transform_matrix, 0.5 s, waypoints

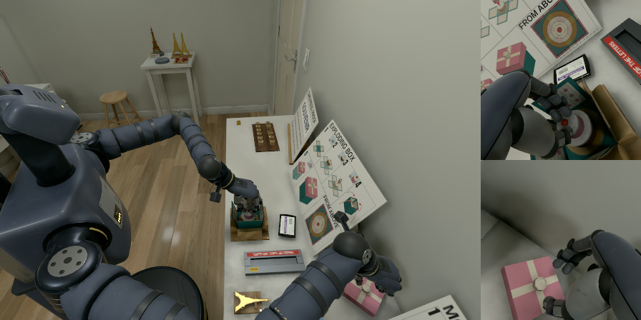R 697 -432 87, 0 0 -100, 92 -39 0, 38, tips 15 20 125, 24 73 126, 6 73 125, -10 40 66, -21 39 60. L 507 -77 90, 3 -2 -100, -92 38 -4, 10, tips 14 -34 123, 23 -59 124, 6 -60 124, -10 -40 64, -22 -40 58. Base. Camera 288 -563 756, 29 71 -64, 91 -41 -4
right matrix: 0.387 0.922 0.004 0.697 0.922 -0.387 -0.002 -0.432 0.000 0.005 -1.000 0.087; gripper: 0.038; thumb: 0.015 0.020 0.125; index: 0.024 0.073 0.126; middle: 0.006 0.073 0.125; ring: -0.010 0.040 0.066; little: -0.021 0.039 0.060
left matrix: -0.379 -0.925 0.034 0.507 -0.926 0.378 -0.020 -0.077 0.006 -0.039 -0.999 0.090; gripper: 0.010; thumb: 0.014 -0.034 0.123; index: 0.023 -0.059 0.124; middle: 0.006 -0.060 0.124; ring: -0.010 -0.040 0.064; little: -0.022 -0.040 0.058
base: 0.000 0.000 0.000

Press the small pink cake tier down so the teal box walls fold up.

right matrix: 0.387 0.922 0.002 0.698 0.922 -0.387 -0.002 -0.432 -0.001 0.003 -1.000 0.086; little: -0.021 0.039 0.059
left matrix: -0.378 -0.925 0.033 0.508 -0.926 0.377 -0.020 -0.077 0.006 -0.038 -0.999 0.066; gripper: 0.007; thumb: 0.015 -0.037 0.123; ring: -0.010 -0.041 0.060; little: -0.021 -0.040 0.054
base: 0.000 0.000 -0.001
